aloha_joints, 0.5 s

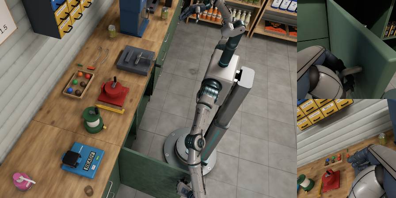R joints 156 89 86 125 -31 -88 117, 350 -168 896, 11 88 -46, 97 -20 -15, 93, tips 15 -10 122, 21 103 119, 4 105 123, -13 105 119, -28 102 98. L joints 5 74 34 40 -146 131 20, 24 589 273, 3 -64 -77, -100 -5 0, 0, tips 18 -45 119, 22 -54 120, 6 -36 87, -8 -31 78, -18 -32 70. Torso joints 828. Camera 135 1165 1804, 18 -57 -80, -92 -38 7
[0.085, 1.289, 0.601, 0.691, -2.550, 2.279, 0.344, 0.00, 0.018, -0.045, 0.119, 0.022, -0.054, 0.120, 0.006, -0.036, 0.087, -0.008, -0.031, 0.078, -0.018, -0.032, 0.070, 2.718, 1.558, 1.498, 2.187, -0.544, -1.545, 2.048, 1.00, 0.015, -0.010, 0.122, 0.021, 0.103, 0.119, 0.004, 0.105, 0.123, -0.013, 0.105, 0.119, -0.028, 0.102, 0.098, 0.828]

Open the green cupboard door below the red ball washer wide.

[0.048, 1.266, 0.600, 0.639, -2.527, 2.306, 0.342, 0.00, 0.017, -0.041, 0.119, 0.019, -0.058, 0.122, 0.006, -0.036, 0.087, -0.008, -0.031, 0.078, -0.018, -0.032, 0.071, 2.718, 1.558, 1.498, 2.187, -0.545, -1.544, 2.048, 1.00, 0.015, -0.010, 0.122, 0.021, 0.103, 0.119, 0.004, 0.105, 0.123, -0.013, 0.105, 0.119, -0.028, 0.101, 0.098, 0.828]
